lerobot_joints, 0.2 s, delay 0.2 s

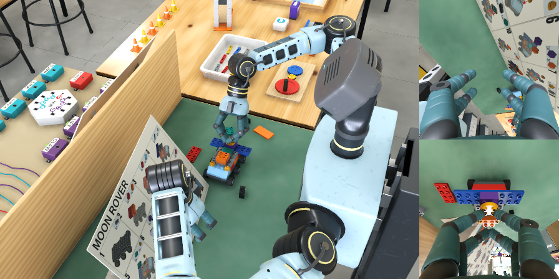R joints 115 75 -117 124 -66 64 41, 390 -188 1008, 0 47 -88, -100 0 0, 13, tips 18 -15 130, 19 15 130, -19 5 127, -19 -5 127. L joints 123 70 -104 130 -59 86 41, 331 184 1095, -8 -25 -97, 95 -32 1, 43, tips 19 30 131, 19 -29 131, -19 -30 131, -19 30 131. Torso joints 717. Base. Camera 39 718 1973, 29 -64 -71, -92 -39 -3
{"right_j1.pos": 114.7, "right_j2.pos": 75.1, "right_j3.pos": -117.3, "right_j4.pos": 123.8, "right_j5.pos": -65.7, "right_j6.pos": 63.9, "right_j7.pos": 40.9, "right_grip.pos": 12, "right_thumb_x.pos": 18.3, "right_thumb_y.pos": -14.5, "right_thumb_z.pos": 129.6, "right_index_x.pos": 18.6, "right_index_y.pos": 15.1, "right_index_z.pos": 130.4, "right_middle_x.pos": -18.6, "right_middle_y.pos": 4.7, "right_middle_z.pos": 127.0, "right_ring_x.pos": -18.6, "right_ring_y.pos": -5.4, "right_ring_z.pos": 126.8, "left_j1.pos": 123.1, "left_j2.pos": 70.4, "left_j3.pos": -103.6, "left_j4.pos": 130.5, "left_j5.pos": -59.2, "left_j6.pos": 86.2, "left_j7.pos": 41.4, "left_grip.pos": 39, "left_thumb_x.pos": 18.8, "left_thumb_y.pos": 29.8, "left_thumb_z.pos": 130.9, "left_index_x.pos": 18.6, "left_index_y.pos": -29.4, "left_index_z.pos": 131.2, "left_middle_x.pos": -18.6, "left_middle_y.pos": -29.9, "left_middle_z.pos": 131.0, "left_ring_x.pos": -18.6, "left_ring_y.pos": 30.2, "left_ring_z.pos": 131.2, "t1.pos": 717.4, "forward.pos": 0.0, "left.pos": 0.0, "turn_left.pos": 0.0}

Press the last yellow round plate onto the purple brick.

{"right_j1.pos": 110.7, "right_j2.pos": 77.8, "right_j3.pos": -117.4, "right_j4.pos": 120.8, "right_j5.pos": -59.4, "right_j6.pos": 60.7, "right_j7.pos": 31.8, "right_grip.pos": 0, "right_thumb_x.pos": 18.5, "right_thumb_y.pos": 7.0, "right_thumb_z.pos": 118.9, "right_index_x.pos": 18.6, "right_index_y.pos": -18.3, "right_index_z.pos": 111.0, "right_middle_x.pos": -18.6, "right_middle_y.pos": -16.9, "right_middle_z.pos": 112.2, "right_ring_x.pos": -18.6, "right_ring_y.pos": 16.2, "right_ring_z.pos": 112.1, "left_j1.pos": 123.0, "left_j2.pos": 70.0, "left_j3.pos": -103.7, "left_j4.pos": 130.1, "left_j5.pos": -59.2, "left_j6.pos": 86.2, "left_j7.pos": 41.2, "left_grip.pos": 39, "left_thumb_x.pos": 18.8, "left_thumb_y.pos": 30.0, "left_thumb_z.pos": 130.9, "left_index_x.pos": 18.6, "left_index_y.pos": -29.2, "left_index_z.pos": 131.1, "left_middle_x.pos": -18.6, "left_middle_y.pos": -29.3, "left_middle_z.pos": 131.1, "left_ring_x.pos": -18.6, "left_ring_y.pos": 30.5, "left_ring_z.pos": 131.3, "t1.pos": 717.0, "forward.pos": 0.0, "left.pos": 0.0, "turn_left.pos": 0.0}
